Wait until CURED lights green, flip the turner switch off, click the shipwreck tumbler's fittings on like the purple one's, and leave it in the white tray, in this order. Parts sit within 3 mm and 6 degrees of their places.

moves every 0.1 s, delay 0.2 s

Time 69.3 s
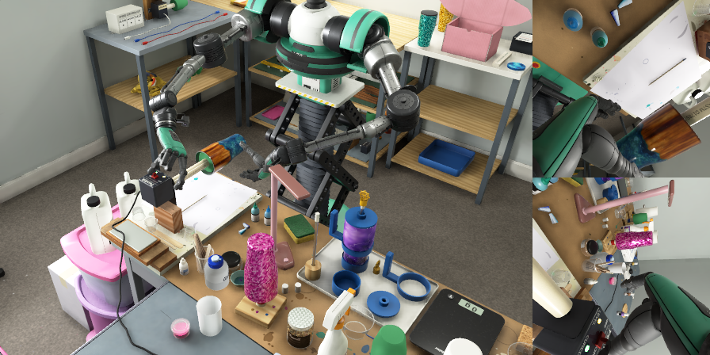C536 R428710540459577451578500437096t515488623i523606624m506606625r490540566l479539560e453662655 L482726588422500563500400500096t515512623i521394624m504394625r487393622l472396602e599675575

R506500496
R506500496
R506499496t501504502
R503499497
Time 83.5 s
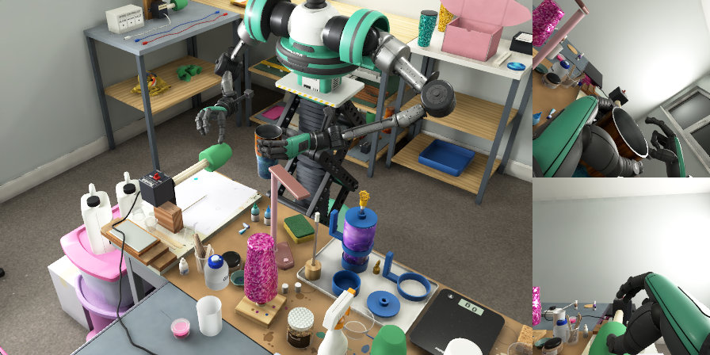C536 R456708596503544410434433465057t510508623i524580625m507580625r490540566l478539559e462710732 L500707592409500541541500591074t519499624i521410625m504411625r487410622l473409608e628672588

R496497512498512485500t504505501
R495497513498512486500t507508501
R495497513498512486500t507507501
R495497513498513486500t505505500 Lt501434481l502503501
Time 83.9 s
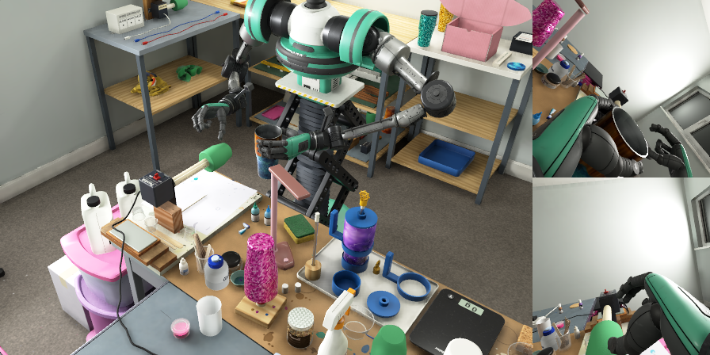C536 R454708602496541409417449480058t509507624i524580625m507580625r490540566l478539559e468712734 L500707592409500541541500591074t519499624i521410625m504411625r487410622l473409608e628672588

R495497513498513485500
R495497513498512485500
R495497513498512486500
R495497513499512486500
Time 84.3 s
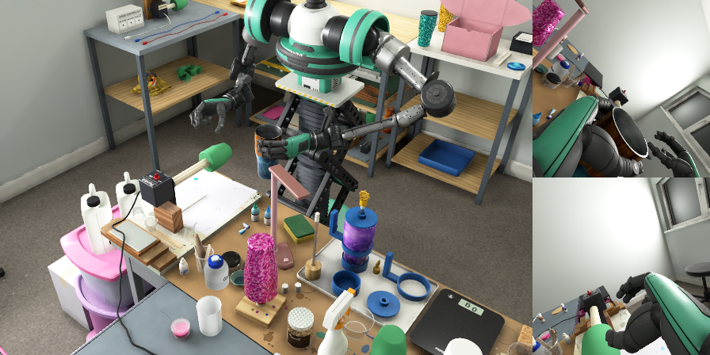C536 R451707607488540409405467498052t515513624i524580625m507580625r490540566l478539559e475715734 L500707592409500541541500591074t518499624i521410625m504411625r487410622l473408608e628672588

R495497513499512486500
R495497512498511487500
R496498510498510488500
R497498507499507491500
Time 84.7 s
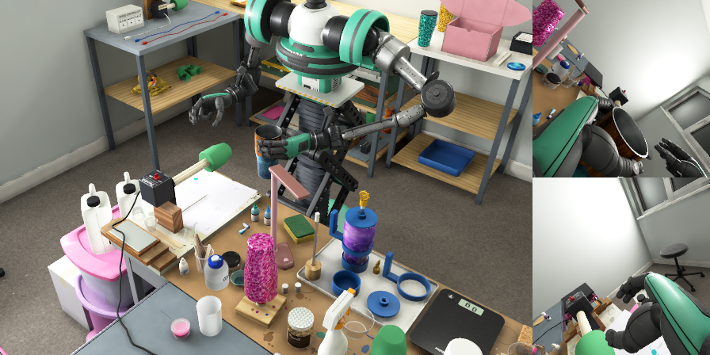C536 R449706613481541411402488515052t515513624i524580625m507580625r490540566l478539559e482718733 L500707592409500541541500591074t518499624i521410625m504411625r487410622l473408608e628672588

R498498505500505494500
R499499503500503497500
hold
hold
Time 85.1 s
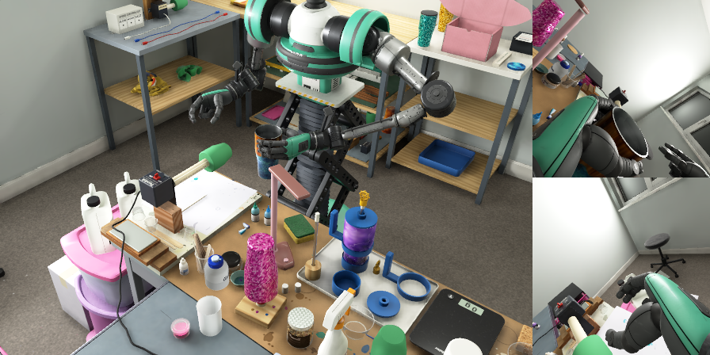C536 R448705616478543412403500525052t515513624i524580625m507580625r490540566l478539559e487719730 L500707592409500541541500591074t518499624i521410625m504411625r487410622l473408608e628672588

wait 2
Le497496496
Le495493493
Le494492493
Le495493494
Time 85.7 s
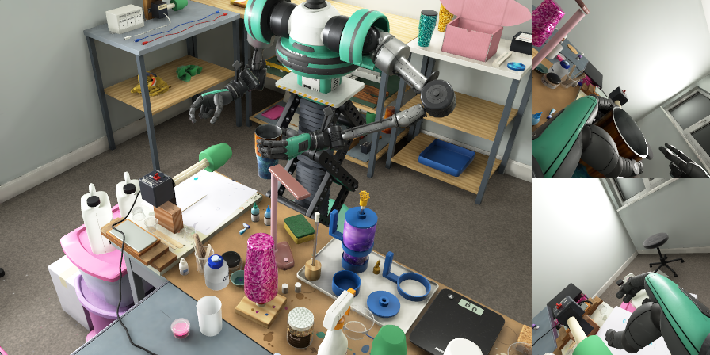C536 R448705616477543412403500525052t515513624i524580625m507580625r490540566l478539559e488720730 L500707592409500541541500591074t518499624i521410625m504411625r487410622l473408608e627672587

L500499500e495493494
Le496495495
hold
hold
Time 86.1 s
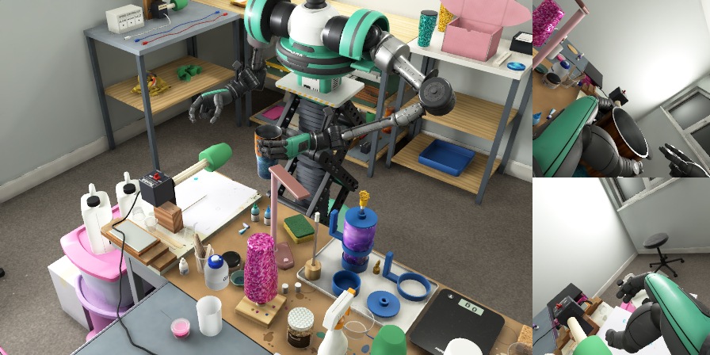C536 R448705616477543412403500525052t515513624i524580625m507580625r490540566l478539559e488720729 L500707592409500541541500591074t518499624i521410625m504411625r487410622l473408608e625668584

hold
hold
B500502500
B500505500
B499510500
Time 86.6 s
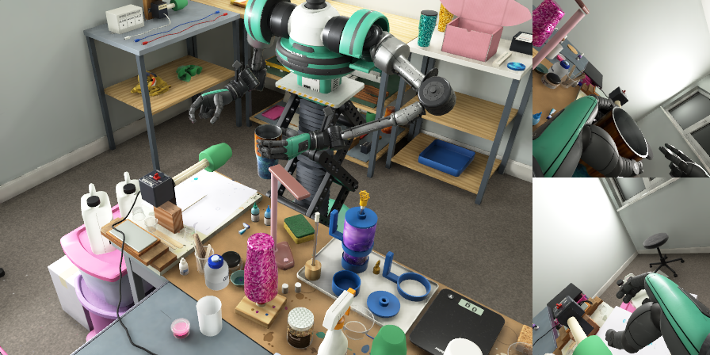C536 R448705616477543412403500525052t515513624i524580625m507580625r490540566l478539559e488720729 L500707592409500541541500591074t518499624i521410625m504411625r487410622l473408608e625668584

B499515500
B499520500
B498524500
B498528500
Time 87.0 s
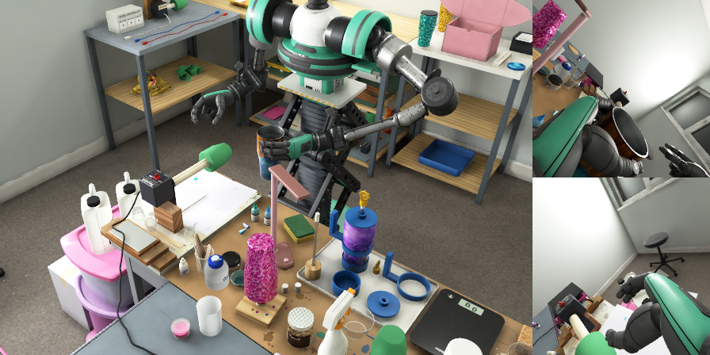C536 R450705614477543412403500525052t515513624i524580625m507580625r490540566l478539559e491720727 L503707590409500541541500591074t518499624i521410625m504411625r487410622l473408608e628668582

B498532500
Lt500434481r501509499l500503501 B498536500
B497539500
B497543501
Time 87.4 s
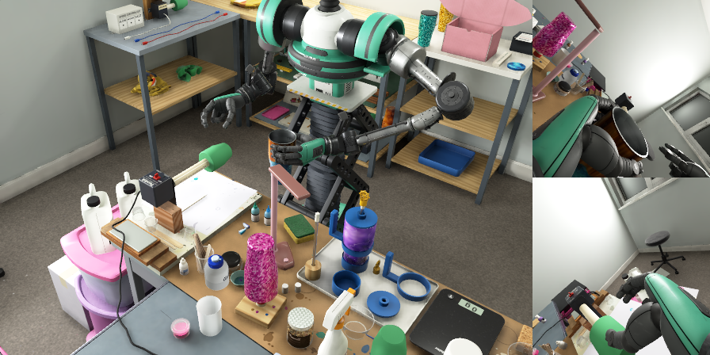C536 R460705607477543412403500525052t515513624i524580625m507580625r490540566l478539559e500720720 L512707583409500541541500591074t518499624i521410625m504411625r487410622l473408608e637668575

B497546501
B497549500
B496551500
R500499500 B496553500
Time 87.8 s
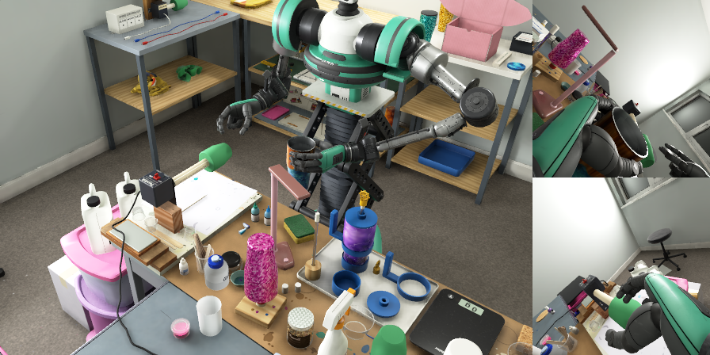C536 R475705597478543412403500525052t515513624i524580625m507580625r490540566l478539559e515720710 L527707573409500541541500591074t518499624i521411625m504411625r487410621l472408608e652668565

B496555501
B496557501
B496559501
B496560500
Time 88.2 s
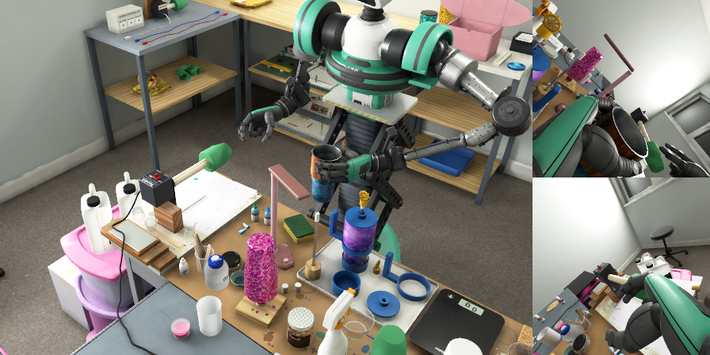C536 R493705584478543412403500525052t515513624i524580625m507580625r490540566l478539559e533720697 L545707560409500541541500591074t518499624i521411625m504411625r487410621l472408608e670668552

B496560500
B496560500
B496560500
B496560500
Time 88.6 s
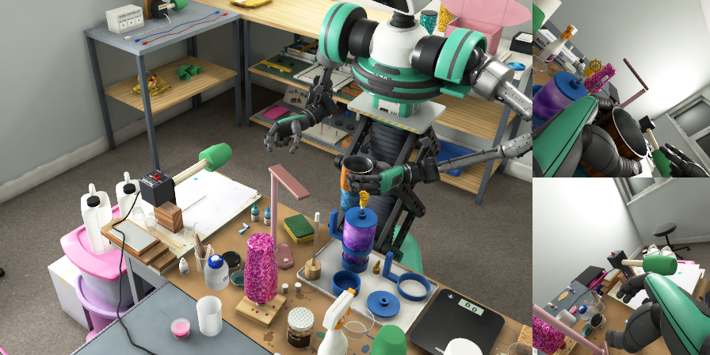C536 R514705569478543412403500525052t515513624i524580625m507580625r490540566l478539559e553720682 L566707545409500541541500591074t518499624i521411625m504411625r487410621l472408608e691668537

R500500500 B496559501
B497557501
B497556500
B496554500
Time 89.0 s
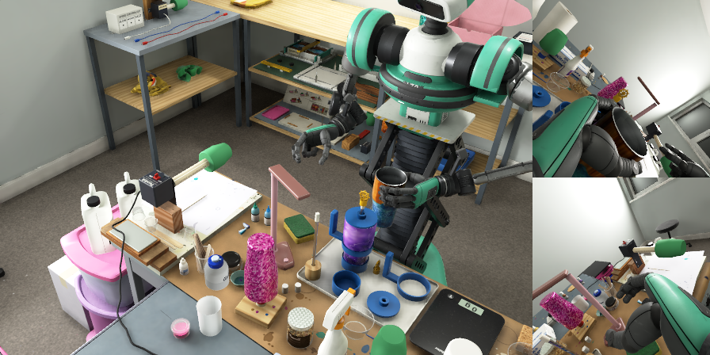C536 R534705554478543412403500525052t515513624i524580625m507580625r490540566l478539559e574720668 L587707530409500541541500591074t518499624i521411625m504411625r487410621l472408608e711668523

Lr501510500l502503501 B496552500
B497550501
B497547500
B497544500
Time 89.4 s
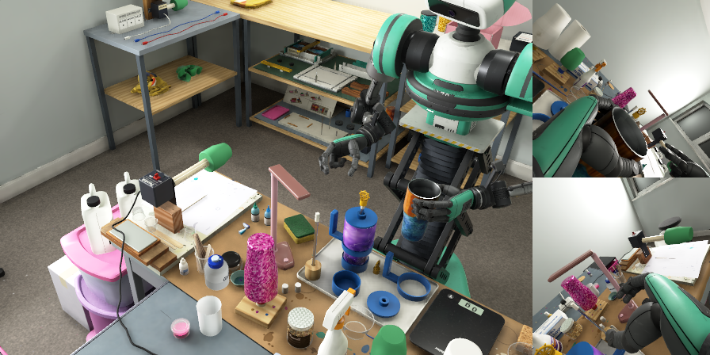C536 R553705540478543412403500524052t515513624i524580625m507580625r490540566l478539559e592720654 L605707517409500541541500591074t518499624i521411625m504411625r487410621l473408608e730668509

B497541500
B498537501
B498533501
B498529500
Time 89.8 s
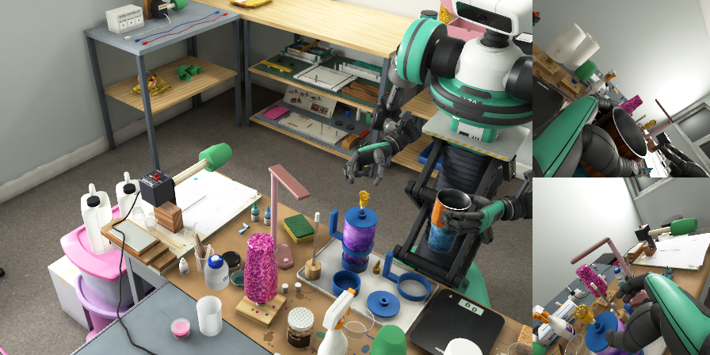C536 R568705529478543412403500524052t515513624i524580625m507580625r490540566l478539559e608720643 L621707505409500541541500591074t517499624i521410625m504411625r488409622l473408608e746668498

B498526500
B498521500
B499517500
B499512500
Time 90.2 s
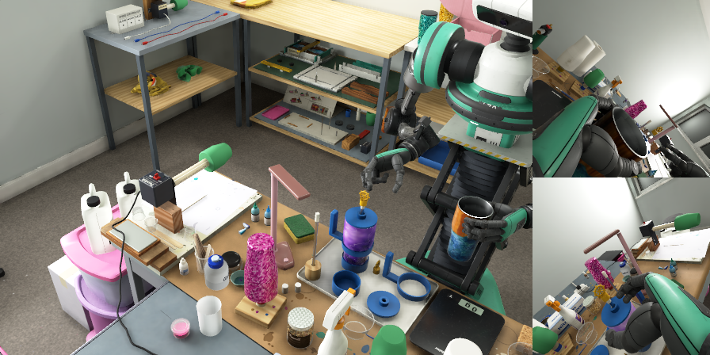C536 R579705522478543412403500524052t515513624i524580625m507580625r490540566l478539559e618720636 L631707498409500541541500591074t517499624i521410625m504411625r488409622l473408608e756668491

B500507500
hold
hold
Lt503434481l500503501
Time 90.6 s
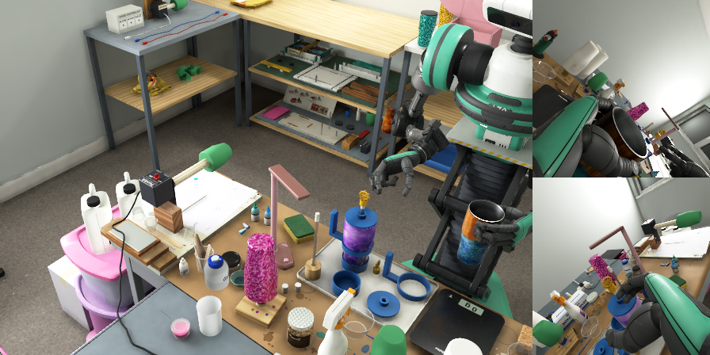C536 R584705519478543412403500524052t515513624i524580625m507580625r490540566l478539559e623720632 L636707495409500541541500591074t517499624i521410625m504411625r488409622l473408608e761668488

hold
hold
R503505498501502499500t500503500i500497500m500497500 L492500498
R505512497503505499500t500508500i500492500m500492500 L481501495500501500500
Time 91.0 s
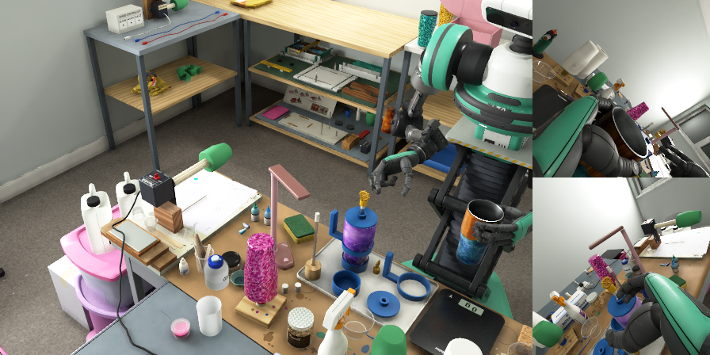C536 R583705519478543412403500524052t515513624i524580625m507580625r490540566l478539559e622720632 L636707495409500541541500591074t518499624i521410625m504411625r488410622l473408608e760668488

R508520495504508498500t500501500i500498500m500498500 L469502492499502500500
R511526493505509497500t500509499i500496500m500496499r500500499l501500499e509504483 L462504490499503499500
R513531492506511497500t500501500m500498500r500500501l501500500e499503479 L455504489499503499500
R514535491507513496500t500503500i500495500m500495500e493503474 L451505487499503500500
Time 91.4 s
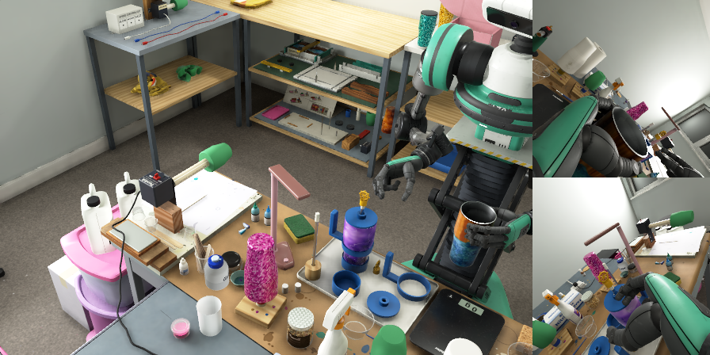C536 R585710518473546415405500531041t515518624i524575625m507575625r490540566l478539559e626721629 L629707493409500542542501591074t518499624i521410625m504411625r488410622l472408608e755672486

R515537490508514496500t500502501i500495500r500500501l500500501e494502470 L452507488498503500500
R514536490508514496500t500503500i500495500m500496500e502501469 L458509489499503499500
R513532492507512496500t500504500e511501472 L468511491499502499500
R513528493506511497500t500508498i499496499m499496499r500500499 L478513494
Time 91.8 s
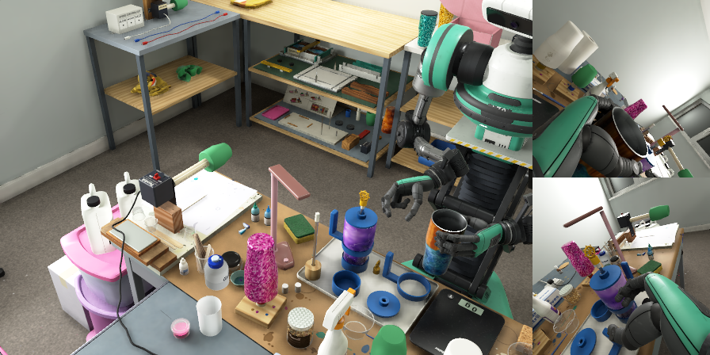C536 R590724515461555426412501547035t515521624i524571625m507571625r490540566l479539559e625722619 L609710489412501547547502588074t518499624i521410625m504411625r488410622l472408608e739679481

R511521495505508497500t501520495i499490498m499490497r500500497l500500497 L489513497
R507515496503506498500t500501500i500499500m500499500r500500499l501500500 L496510499
R503509498502503499500t501508498i500496499m500496499r500500499l500500499 L499506500
Rt499489503i501506501m500505502r500500502l500500502
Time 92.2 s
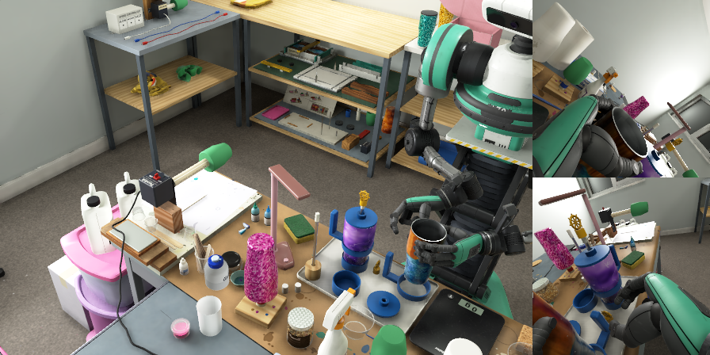C536 R595737512453563438421500561020t515530623i523565624m506566624r490540566l479539559e631722608 L599715486413502549549503587074t518499624i521410625m504411625r488410622l472408608e728684481

hold
hold
R499501499497501502500 L501502500
R498503497495502504500t500499500 L501505500t501434481l502503501
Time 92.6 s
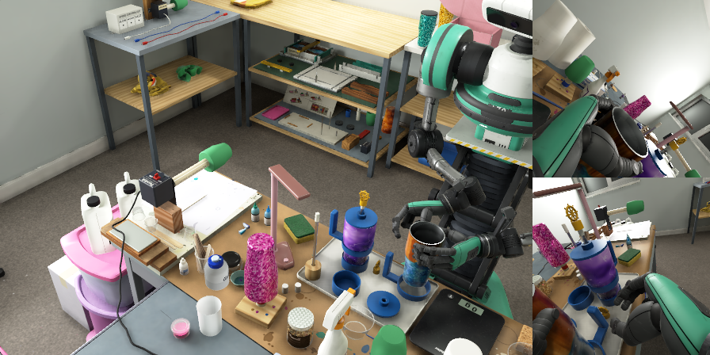C536 R596739511451564441423500563023t515528624i524567625m506567625r490540566l478539559e632722606 L598717486413502548548503587074t518499624i521410625m504411625r488410622l472408608e728684481

R496506495492503507500 L501509501
R494508493490504509500 L500510501
R493510492488505511500 L500511501
R493510491487505512500 L500511500
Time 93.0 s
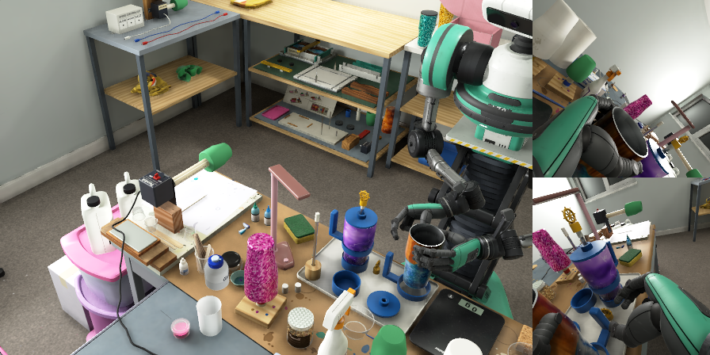C536 R595740510446557438424500565028t515525624i524568625m506568625r490540566l478539560e632722606 L599719486412502548548503587074t518499624i521410625m504411625r488410622l473408608e727685482

R493510490488504511500 L500510500
R492508490490504509500e493496484 L500508500
R491508490493503506500e488495483 L500505500
R490506490495502504500e486495484 L500504500
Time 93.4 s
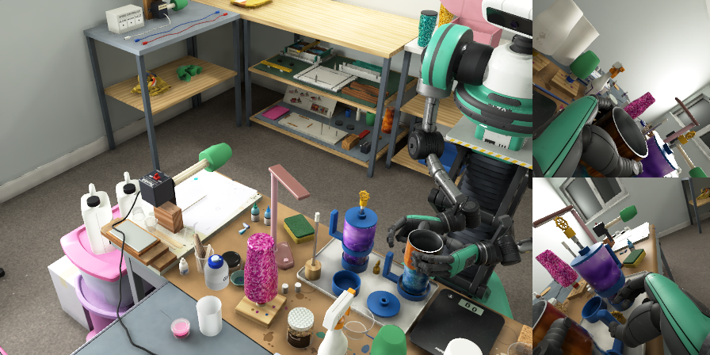C536 R591744506434536434429499570028t515525624i524568625m506568625r490540566l478539560e631722602 L599724486413502548548503587074t518499624i521410625m504411625r488410622l473408608e726687482

R490505491498501502500e488496486
R490504492e489496489
R492503494e491496492
R495501496e493497494
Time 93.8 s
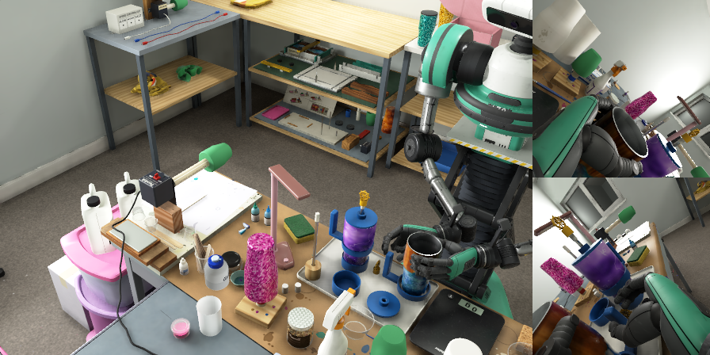C536 R587746502430526434431500573028t515525624i524568625m506568625r490540566l478539560e626720595 L599726486413502548548503587074t518499624i521410625m504411625r488410622l473408608e725688483

R498500498e496499497
hold
hold
hold
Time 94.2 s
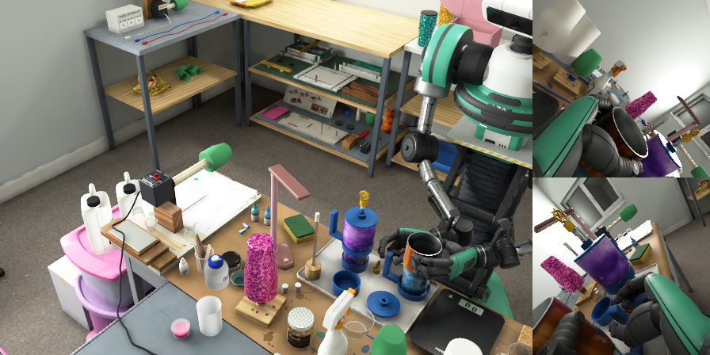C536 R584747500430526434432500573028t515525624i524568625m506568625r490540566l478539560e623718592 L599726486412502548548503587074t518499624i521410625m504411625r488410622l473408608e725688483

hold
L500501501r500510500l500502501
hold
L500502501
L501502500
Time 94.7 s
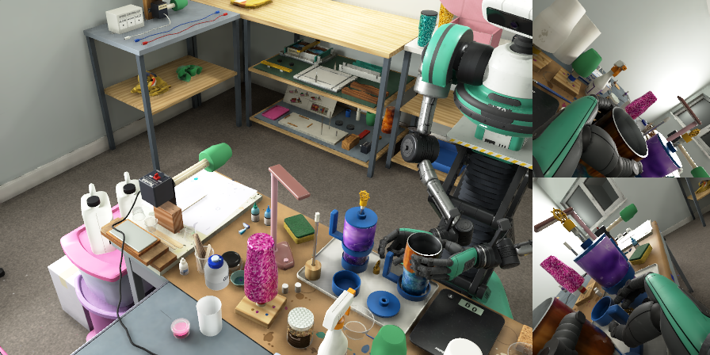C536 R584747500430526434431500573028t515525624i524568625m506568625r490540566l478539560e623718592 L599726486412502548548503587074t518499624i521410625m504411625r487410622l473408608e725688483

L501502500
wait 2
Rt500505500i500496500m500495500
hold
Rt500505500i500496500
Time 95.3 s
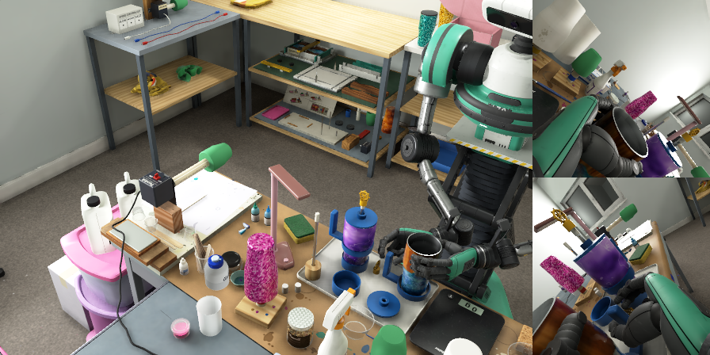C536 R584747500430526434431500573028t515525624i524568625m506568625r490540566l478539560e623718592 L598727486412502548548503587074t518499624i521410625m504411625r487410622l473408608e724688483

Rt500504500i500496500m500495500
Rt500504500i500496500m500495500
Rt500504500i500496500m500495500
Rt500499500i500496500m501500500
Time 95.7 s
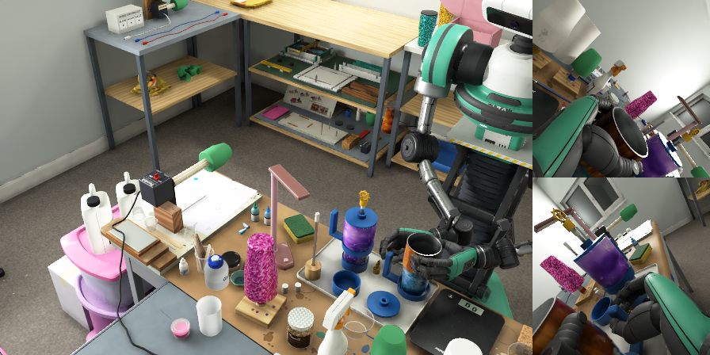C536 R584747500430526434431500573015t515531624i524562625m506561626r490540566l478539560e623718592 L598727486412502548548503587074t518499624i521410625m504411625r487410622l473408608e724688483

Ri500496500
Ri500495500
Rt501508498i499499499m500496498r500500499
Rt501517495i499496498m499492497r500500497l501500498
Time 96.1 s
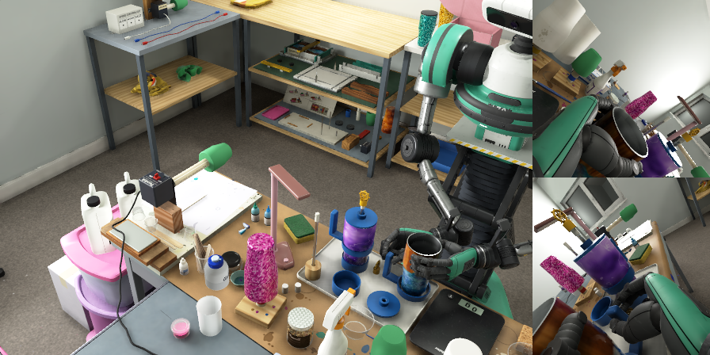C536 R584747500430526434431500573015t515530625i524559625m507561626r490540566l478539560e623718592 L598727486412502548548503587074t518499624i521410625m504411625r487410622l473408608e724688483

Rt502524492i498493497m499489496
Ri498491497m499490496r500500497l501500497
Rr500500497l501500497
Rm499489495r500500497
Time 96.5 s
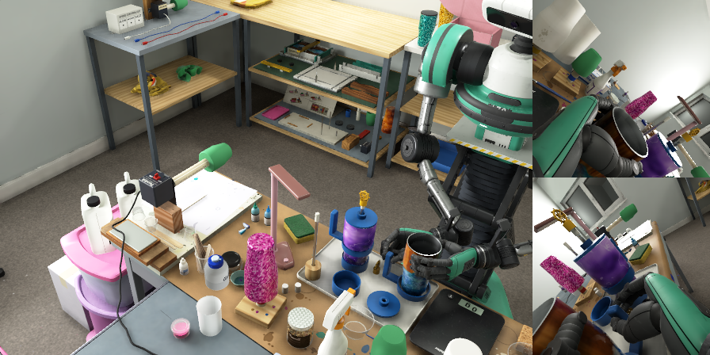C536 R584747500430526434431500573011t515533624i524559625m506559625r490540564l479539558e623718592 L598727486412502548548503587074t518499624i521410625m504411625r487410622l473408608e724688483

Rr500500497l500500498
Rr500500497l500500498
hold
Rr500501497l500501498
R500501499
hold
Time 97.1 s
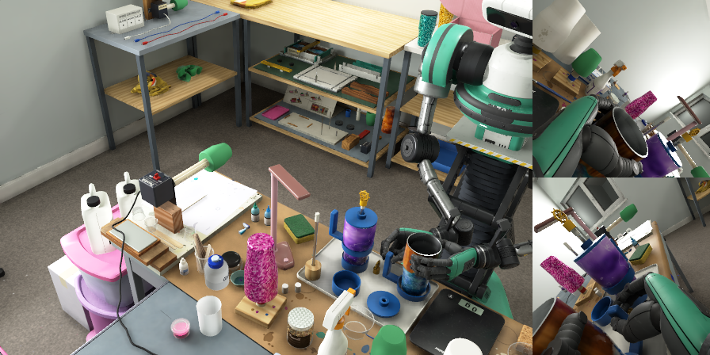C536 R584747500430526434431500573011t515533624i523559625m506559625r490540559l479540554e623718592 L598727486412502548548503587074t518499624i521410625m504411625r487410622l473408608e724688483

Rr500501499l500501498
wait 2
R499498500r499501499l500501499 L501499500
R499494500 L502496500
R501490501499498499500 L504493502500501500500e505494497
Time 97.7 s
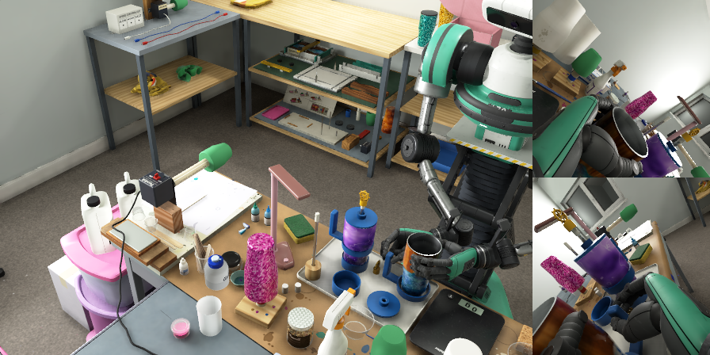C536 R584747499430526434431500573011t515533624i523559625m506559625r490541557l478541551e623718592 L599727486412502548548503587074t518499624i521410625m504411625r487410622l473408608e724688483

R503489503499495499500r500502499 L507490504e507492497
R505490504499491500500 L510490508500501500500
R505491505499488500500 L513492511
R506494504500486500500 L514495512500501500500
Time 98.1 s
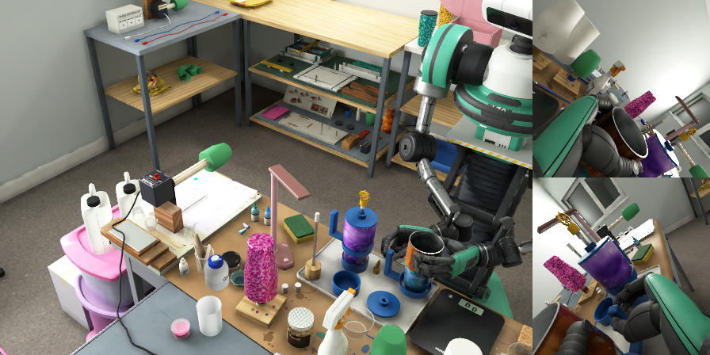C536 R585744500432527431429501570011t515533624i523559625m506559625r490542556l478542551e622719595 L600725487413502549549503587074t518499624i521410625m504411625r487410622l473408608e727686482

R506496503500484500500 L514497511500501500500
R505499501500482500500e479499525 L512498510
R504499499499482500500e477497523 L510498509500501500500
R503499497499482501500e478495520 L509499508
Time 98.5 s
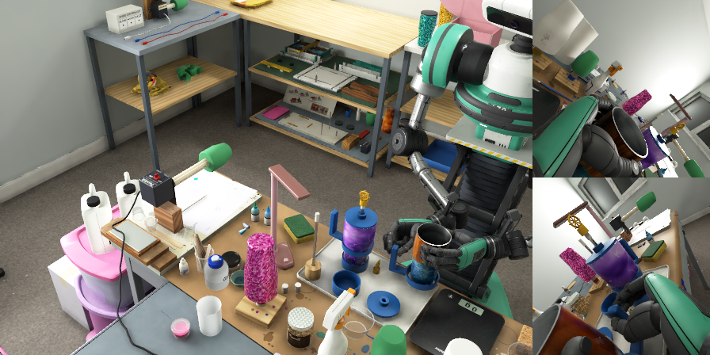C536 R588741501447527419417501555011t515533624i523559625m506559625r490543555l478542551e617720606 L606722491413502550550503587074t518499624i521410625m504411625r487410622l473408608e732685483

R503500496500482500500 L508499508500501500500
R502501497500484500500 L508500507
R502501497501486499500 L507500506500501500500
R501502497502489498500 L505500504
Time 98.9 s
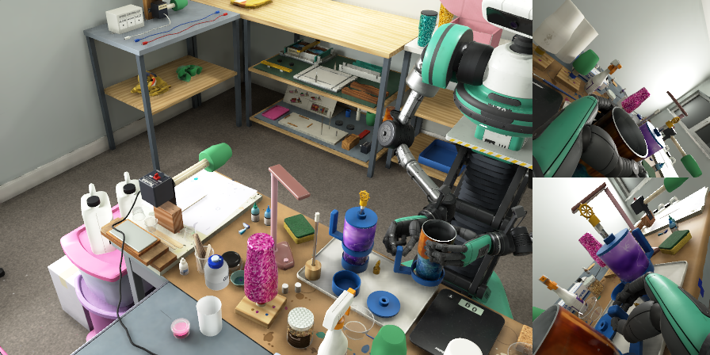C536 R590741499470526408405501532011t515533624i523559625m506559625r490543555l478542551e608718614 L610722495414502551551503586074t518499624i521410625m504411625r487410622l473408608e736684483

R499504497502493498500 L503500503
R498506497503496497500 L502501502
R498507497504498496500t501520493 L501502501
R498506497505499496500
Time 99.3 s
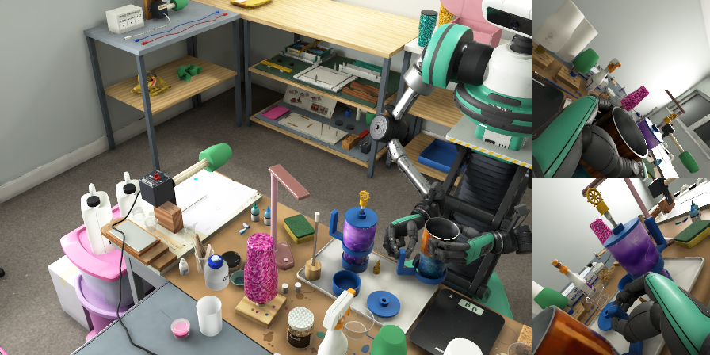C536 R591743498485529405401503516011t515533624i523559625m506559625r490543555l478542551e602716618 L612723496414502551551503586074t518499624i521410625m504411625r487410622l473408608e737684483

R498506498504500497500 L500501500
R498505498503500498500 L500501500
R499504499502500498500
hold
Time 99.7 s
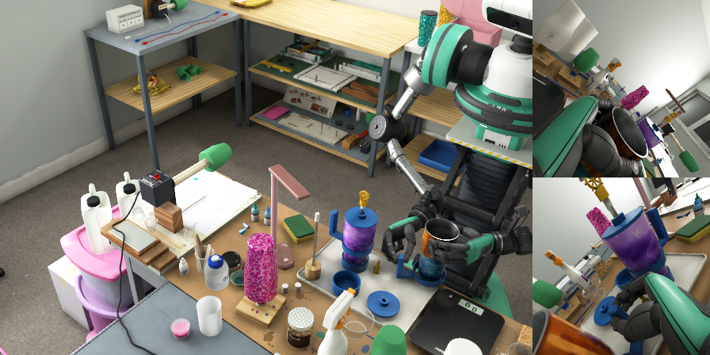C536 R590746496489535407401507514011t514533624i523559625m506559625r490543555l478542551e602716617 L612723497414502551551503586074t518499624i521410625m504411625r487410622l473408608e737684483

R500501500501500500500
hold
hold
hold
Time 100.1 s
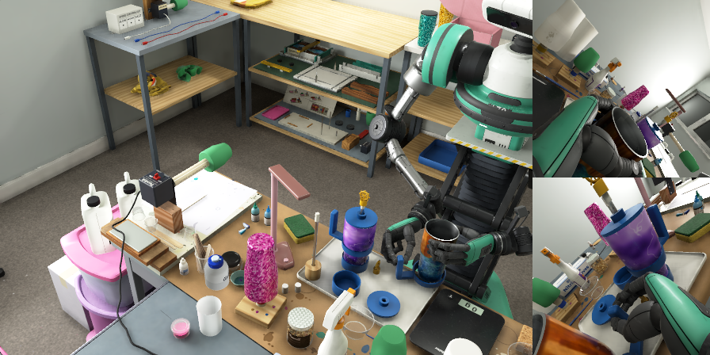C536 R590747496490537408401508515011t514533624i523559625m506559625r490543555l478542551e602716617 L612724497414502552552503586074t517499624i521410625m504410625r487410622l473408608e737685483

hold
R500500500
hold
hold
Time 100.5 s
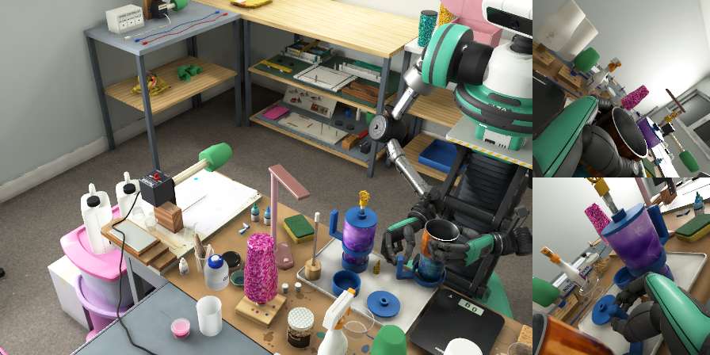C536 R590747496490537408401508514011t514533624i523559625m506559625r490543555l478542551e602716617 L612724497414502551552503586074t517499624i521410625m504410625r487410622l473408608e737685484

hold
hold
Lt503434481i499538494
hold
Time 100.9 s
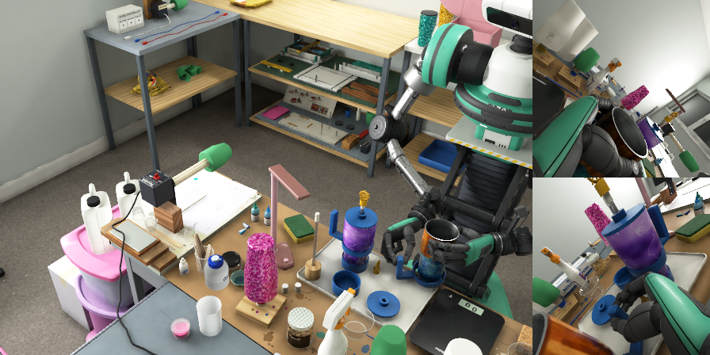C536 R590746496490537408401508515011t514533624i523559625m506559625r490543555l478542551e602716617 L612724497414502551552503586074t517499624i521410625m504411625r487410622l473408608e737685483

hold
Rt501514496i499493498m500492497
Rt500504499i500498499m500498499
Rt500499500i500501500m500501500
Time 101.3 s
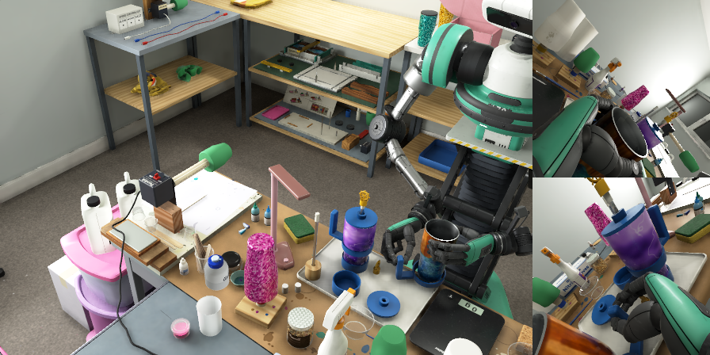C536 R590746496490537408401508515011t514533624i523559625m506559625r490543555l478542551e602716617 L612724497414502551552503586074t518499624i521410625m504411625r487410622l472408608e737685483

Rt500499500i500502500m500502500
Rt500499500i500502500m500502500
R500499500t500498500i500503500m500502500
Rt500494500i500506500m500506500r500499502l500499501
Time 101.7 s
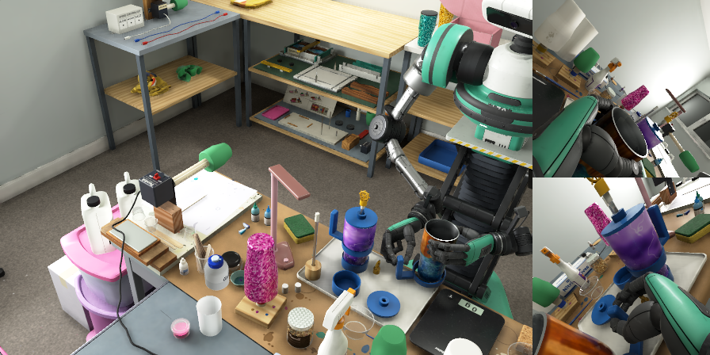C536 R590747496489537408401508515014t515531624i523560625m506561625r490543555l478542551e602716617 L612724497414502551552503586074t518499624i521410625m504411625r487410622l472408608e737685484

Rt500493500i500507500m500507500r500498504l500499503
Rt500496500r500496505l501498506
Rr500498506l501499504
Rr500499504
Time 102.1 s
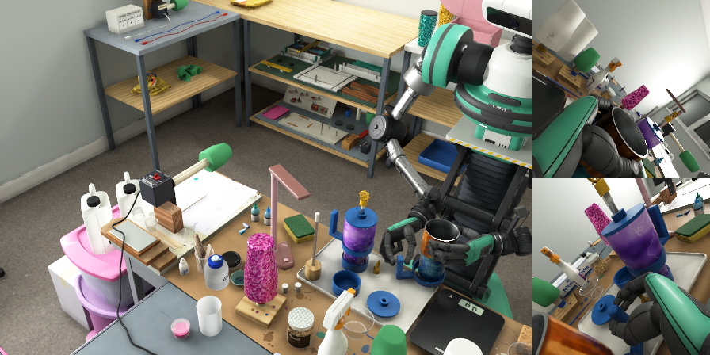C536 R590747496489537408401508515025t515526624i523566625m506566625r490542557l478541552e602716617 L612724497414502551552503586074t518499624i520410625m504411625r487410622l472408608e737685484

Rr500499503l501499503
Rr500500502
Rr500500502
Rl500500502
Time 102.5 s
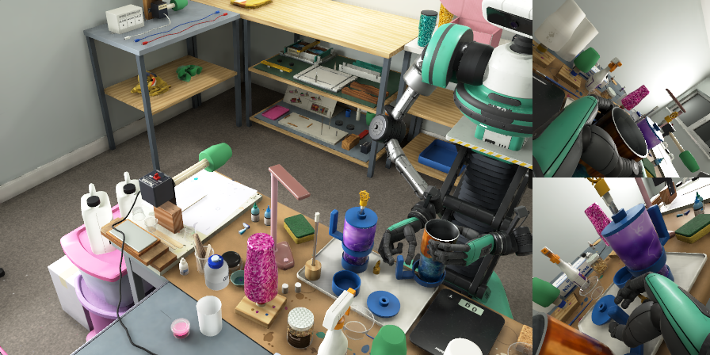C536 R590746496489537408401508515029t514525624i523568625m506569625r490540563l479540556e602716617 L612724497414502551552503586074t518499624i520410625m504411625r487410622l472408608e737685484

R501500503r500500502
R501499506
R502497512
R504495518500501500500
